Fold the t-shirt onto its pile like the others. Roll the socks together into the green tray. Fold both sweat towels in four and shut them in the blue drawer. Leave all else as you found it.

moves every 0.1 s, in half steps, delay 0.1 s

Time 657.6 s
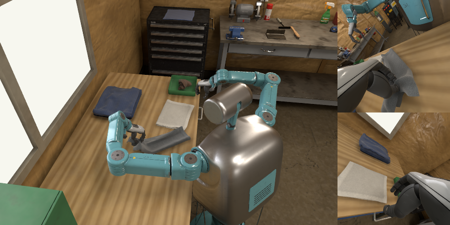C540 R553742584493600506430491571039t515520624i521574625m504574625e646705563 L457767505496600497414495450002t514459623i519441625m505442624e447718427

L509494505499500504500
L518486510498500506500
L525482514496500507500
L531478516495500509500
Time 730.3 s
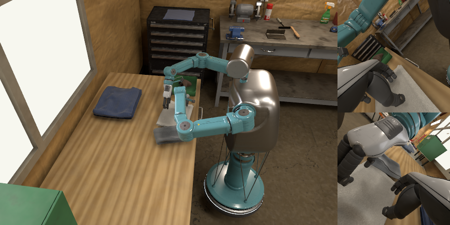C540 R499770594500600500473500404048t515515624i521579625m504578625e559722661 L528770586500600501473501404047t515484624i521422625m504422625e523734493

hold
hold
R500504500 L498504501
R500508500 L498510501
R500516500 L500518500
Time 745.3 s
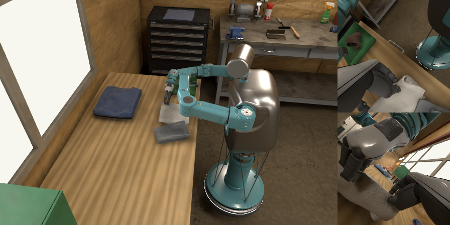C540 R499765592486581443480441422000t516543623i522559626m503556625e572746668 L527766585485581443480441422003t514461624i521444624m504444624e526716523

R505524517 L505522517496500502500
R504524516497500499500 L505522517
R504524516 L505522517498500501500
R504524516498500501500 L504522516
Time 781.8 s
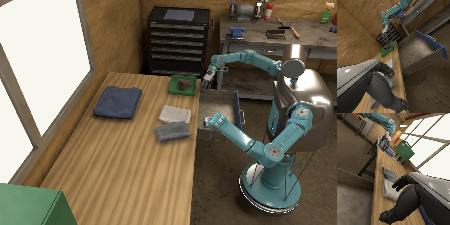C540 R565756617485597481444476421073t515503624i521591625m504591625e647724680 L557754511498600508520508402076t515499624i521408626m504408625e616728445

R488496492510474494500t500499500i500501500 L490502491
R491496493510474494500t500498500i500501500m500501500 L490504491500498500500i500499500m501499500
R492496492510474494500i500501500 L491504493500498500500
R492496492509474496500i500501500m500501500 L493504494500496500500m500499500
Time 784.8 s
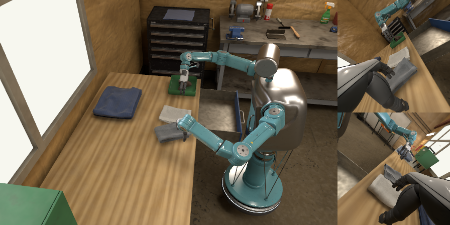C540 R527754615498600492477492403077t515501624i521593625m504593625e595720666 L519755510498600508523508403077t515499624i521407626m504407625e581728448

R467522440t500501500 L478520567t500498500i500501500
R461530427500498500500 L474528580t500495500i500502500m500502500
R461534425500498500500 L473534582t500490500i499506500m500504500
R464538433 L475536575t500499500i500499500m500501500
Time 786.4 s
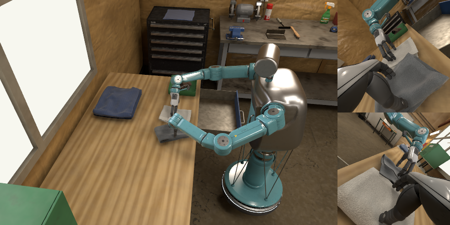C540 R511781585498600492481492402076t515501624i521593625m504593625e581732634 L507781542498600508523508403070t515496624i521410626m504411625e568739473

Rt500499500
hold
R500502500
L498502501498500501500
R500506500502500499500 L498506501497500499500
R500510500 L499508503497500499500
R499512498502502499500 L499510503497500499500
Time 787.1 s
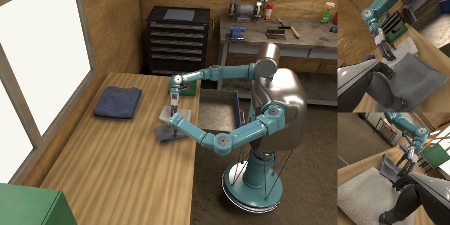C540 R511781585499600493481493402077t515501624i521593625m504593625e581732634 L507782542498600507523507403070t515496624i521410626m504411625e568739473

R500514500504502498500 L499512503496500500500
R500516500t501500500 L499512503
R499514503 L498508501497500499500
R499510503500500500500
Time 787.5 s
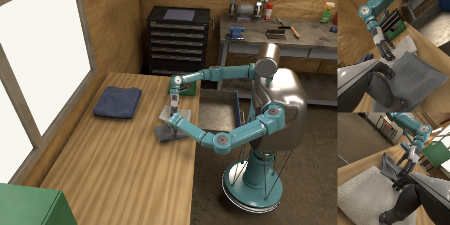C540 R511783585499600496480495402077t515501624i521593625m504593625e580732632 L507783543499600505523505403070t515496624i521410626m504411625e568739474

L500504500
Rt499499500
Lm500499500
Rm501500500
Rt499498500i499499500 Li500500499
Rm501500501
R499506503 L499506498
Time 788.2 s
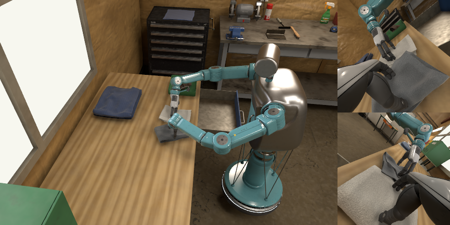C540 R511784585499600496480496402076t516502624i521593625m504593625e580732632 L507784543499600504523504403070t515496624i521411625m504411625e567739475

R499508503t498498500 L500508500
hold
Li500501501
L497508499m501499501
R499508503i501500501m499500500 Lt500500501
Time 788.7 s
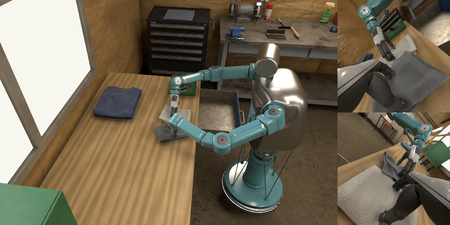C540 R511784585499600496480496402076t516502625i521592625m505592626e580732632 L507784543499600504523504403070t515496624i521410625m504411625e568739475

L500508500
Ri501500500 Lm500499500
Rt498499500i500501500
Rt499505500i500498500m500498499 Lt500497500i500503500m500501500
Rt500511500i500494500m500496499 Lt500489500i500508500m500504500
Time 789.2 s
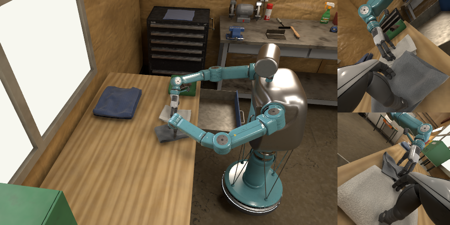C540 R511784585499600496480496402076t516502625i521593626m504592626e580732632 L507784543499600504524504403070t515496625i521411626m505411625e567739475

Rt500513500i500493500 Lt501481499i500513500m500507499
R500508500t500510500m500496500 Lt501481499i500512500m500507499
Ri500496500m500496500 Lt501489498i500509499m500508499
Rt500503500 Lt500494499i500507499m500509500
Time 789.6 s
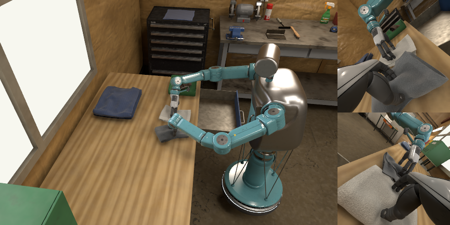C540 R511784585499600496480496402063t516510625i521587626m504588625e580732632 L507784543499600504523504403047t515481625i521421626m505417625e567739475

Rt500502500i500498500m500497501 L499508498t500498499i500506499m500508500
Lt500499500
Rt500501500m500498500 Li500503500m500504500
Lt500501500
Rt500501500i500500499
Li500501500
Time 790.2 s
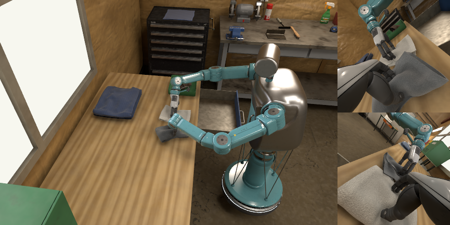C540 R511784585499600496480496402062t515509625i521586625m504586625e580732632 L507784543499600504523505403040t516480624i521426625m505424625e568739475

Lt500501500
Rt500501500i500499500
hold
hold
hold
Lt499501500
hold
hold
Lt500501501
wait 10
L499510498
hold
R498510501
Rt500499500i500501500m500500501 Lt500504500i500497500m499498500
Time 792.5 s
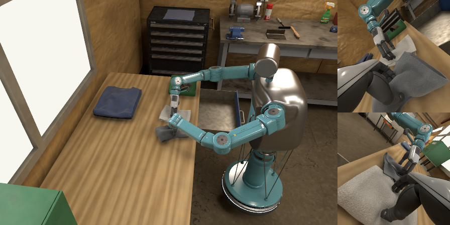C540 R511784585499600496480496402062t515509625i521586625m504586625e580732632 L507784543499600504523505403040t516481624i521426625m505425625e567739475

R499508498t500498500m500501500 L499510498t500503500m499499500
R498508496t499497500i500502500m500503500 L498510501t500509500i500491500m500492500
R498510496t500499500i500500501m500501500 L499510503t500503500i500496500m500497500
R498508496 L499508503t499508500i500491500m500492500
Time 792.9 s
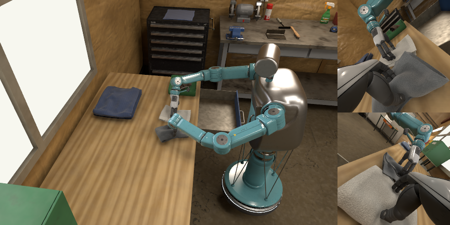C540 R511784584499600496480496402065t515507624i521587625m504587625e580732631 L507785543499600504523505403049t516485624i521422625m504421625e567739475

R498508496t500502500i500497500m500498500 L499508503t499505500i500495501m500497501
R498510496t500509500i500494500m500498500 L498508505t499506500i500494501m500496501
R498508496t501521498i500488499m500494499 Lt500502500i501499501m500500501
R498508496t502535494i499479497m500490498 L499510503t500495500i500502500
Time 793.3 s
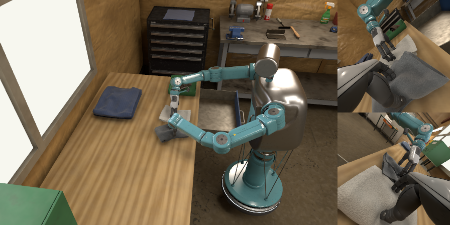C540 R511784584499600496480496402061t515508624i521583626m504585625e580732630 L507785544499600504524505403058t515490624i521417626m504417625e567740476

R498508496t503538491i499476495m500486498 L499510503t501485499i500509499m500504499
R498508496t501523494i499483497m500487499 L500510504t502472495i500517497m500508498
R498508496t500510498i500490498 L499510503t503461488i499526494m500513497
R498508496t499501500i500495499m500497500 L499510503t502469490i499523495m500513498
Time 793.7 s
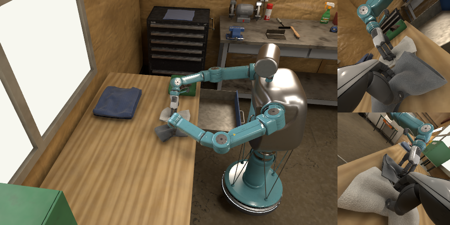C540 R511785583499600495480495402021t517535621i520568624m504573624e580732629 L507785545499600505523505403032t516472622i521426624m504423624e567740477

R498508496t499493502i501502501m500500501 Lt501482494i500516496
R498508496t498484503i501509501m500505501 L498510501t500493498i500510498m500504500
Rt498486503i501506501m500502501 L498510501t498506502i501502500m500500501
R499508498t498486502i500506501m500503501 L499512503t498515504i501497502m500498502
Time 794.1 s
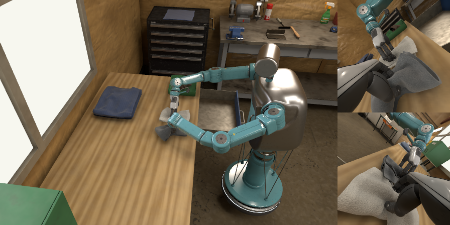C540 R511784582499600495480495402032t516526623i521573625m504574625e580732628 L506785546499600505524505403020t517464621i520430624m504428624e567740477

R499510498i500501501m500499501 L499512503t498514503i501498501m500500501
R498510496t499492501 L499510503t498511502i500498501m500500501
Rt499499501i500498500m500498500 L499510503t499504501i500500501m500501501
R499510498t500506500i500496500 L500510504t500497500i500501500m500499501
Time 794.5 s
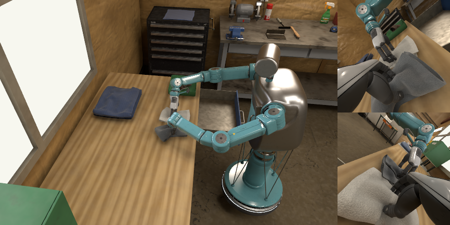C540 R510784581499600495480495402040t515519624i521574626m504573625e580732628 L506785546499600505524505403033t516477624i521430625m504429625e567740478

R499510498t501519496i499489497m500495498 L500512504t500488498i500505499m500501500
R498510496t503533490i499480494m500490497 L500512504t501476494i500512497m500505499
R498508496t504538485i499476492m501487496 L500510504t503468489i500518494m500508497
R498506496i500480493m501488497 L499510503t504467486i499521492m500510497
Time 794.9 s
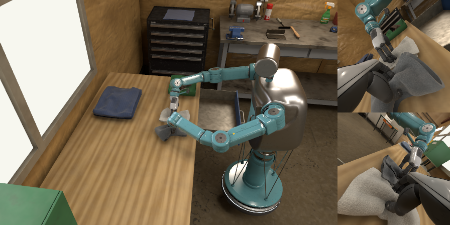C540 R510785581499600496480496402020t515533622i521566624m504569624e580732627 L506785547499600505524505403022t516469623i521434625m504431624e566740479

R498508496t504528487i500480493m501488496 L499510503t503469486i499522492m500510497
R498510496t504529487i499479493m500488497 L499510503t503470486i499522492m500510497
R498508496 L499510503t504470486i499522492m500511497
R498508494t504530486i499478492m500487496 L500510504t504469485i499523491
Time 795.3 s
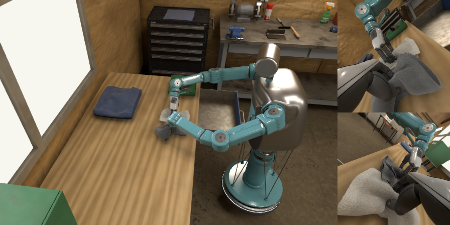C540 R510785580499600495480495402016t516534622i521564624m504566624e580732626 L506785547499600504524505403016t516465622i521435624m504434624e566739479

R498510494t504531486i500478492 L498512505t504468485i500524491m501511497
Rt504532485i499477491m501487495 L498512505
R498510496t504533485 L500510504t504467484m501511496
R498508494m500487495 L500510504t504466484i498524490m500512496
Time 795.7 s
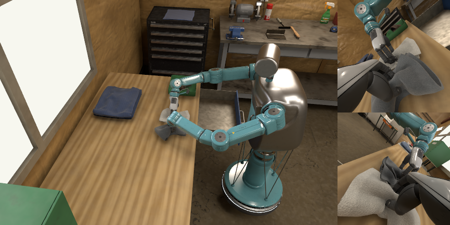C540 R510784579499600496480495402015t516534622i520563624m505564624e579732625 L506784548499600504524504403015t516466623i523437625m505435624e566739480

R498508494i501477491 Li497524490
Rt505534484i501476491
Ri500476490m501487495 Lt503465483m500512495
Ri498476490 L501510502i497524490
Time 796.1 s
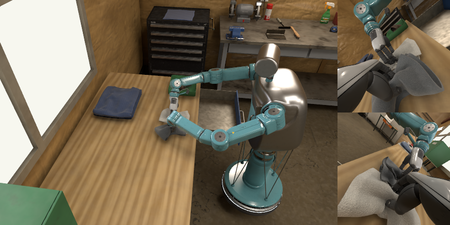C540 R510784579499600496480496402015t516534623i521563625m504564625e579732624 L505784548499600504524504403014t516466623i522437625m504436624e566739480

Rt504535483m501486495
Li500525490
Lt508465483m500512496
hold
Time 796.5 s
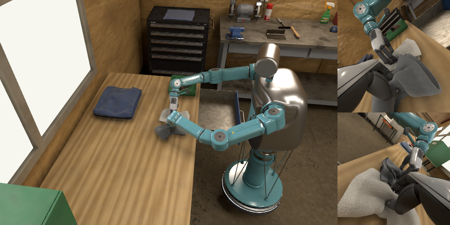C540 R510784579499600496480495402014t517533623i525562625m505563625e579731624 L505784549499600504524504403014t514466623i521438625m505436624e566739481

Rt503536483 L502512499t505464482
R502508499 Lt504463482m500512496
Ri495476490 Lm500512495
Rm499486494
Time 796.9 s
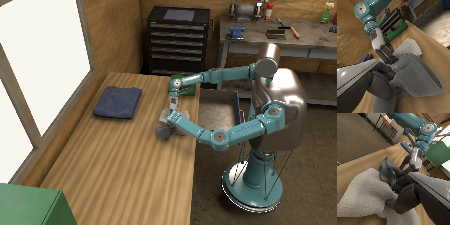C540 R510784579499600496479495402014t517533623i525562625m505563625e579731624 L505784549498600504524505403013t516466624i525439625m505437624e566739481

Lt504463481i495524489
Rt503537482m500485494
hold
L500510500i500525489
Ri494476489 Lm501512495
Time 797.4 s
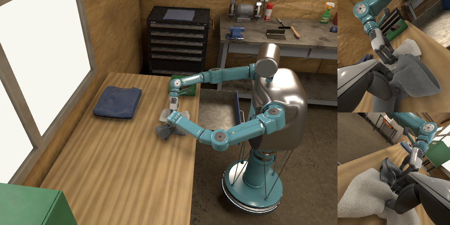C540 R510784579499600496479495402014t517533623i525561625m505563625e579732624 L506784549499600504523505403013t513466623i518438625m503437624e566739480

hold
R502506499 L502508499
R502504499t503538481i491478490 L502504499
R502500499m500485493 L502500499
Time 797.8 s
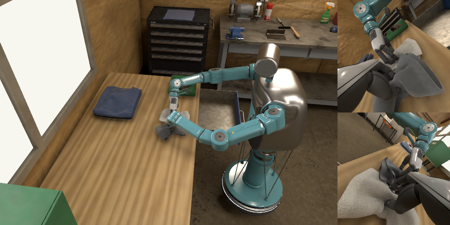C540 R510784579499600496479495402014t518532624i530559625m505562625e579731624 L505784549499600504524505403013t516466624i524439625m504437624e566739481

R502494499 L502496499
R502488499 L502490499
R500484500t502539481 L502484499
R500482500 L500482500
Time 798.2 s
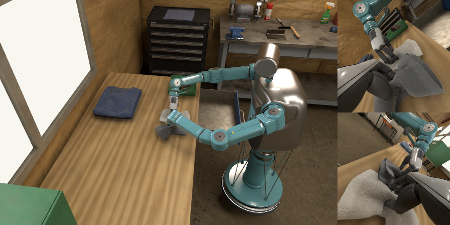C540 R510783579499600496479496402013t518532624i529559625m505562625e579731625 L506783549499600504524504403013t516466624i524439625m504437624e566739480

R500480500 L500480500
R502480499 L501480502
R504478500 L503478501
R506478500 L504478498
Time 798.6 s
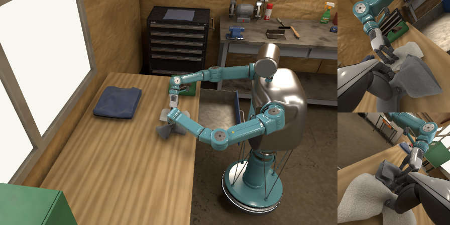C540 R510779578499600496479496402013t518532624i529559625m505562625e579729626 L506779549499600504524504403013t516466624i524439625m504437624e565737480

R506476500500498500500 L507476497
R508476499 L510476498
R510474498 L511474500
R512474497 L511474500
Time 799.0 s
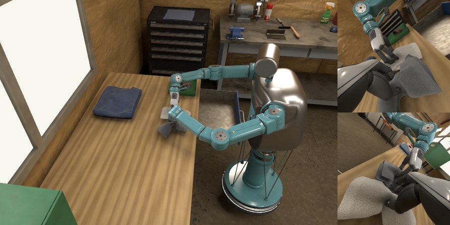C540 R511774578499600496480496402013t518532624i529559625m505562625e579727629 L507774548499600504524504403013t516466624i524439625m504437624e565735478

R513474499 L512474497
R514478497 L512478497
R512482497 L510482498
R508488499 L506488500
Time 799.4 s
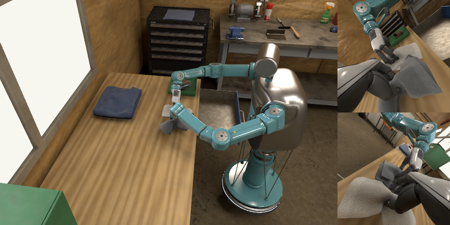C540 R514768578499600496480496402013t518532624i529559625m505562625e580726634 L509769548499600504524504403013t516466624i524439625m504437624e566733476

R504492500 L504492498
hold
R500500500
hold
